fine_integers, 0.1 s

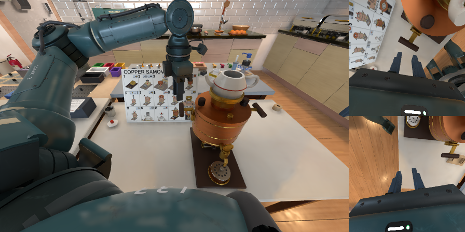R 420 -200 354, 0 0 -100, 69 72 0, 28. L 418 200 282, 0 0 -100, -69 -72 0, 28. Base. Head 29 43. Camera 102 40 508, 64 35 -68, 49 -87 0
41984,-20029,35351,-11698,-29157,-40,2787,41780,20010,28238,29155,-11700,75,2757,0,0,0,5072,7516

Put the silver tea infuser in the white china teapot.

42001,-20023,35338,-11698,-29157,-39,2787,41586,20360,28339,29155,-11700,75,2757,8,-5,-2,5072,7515
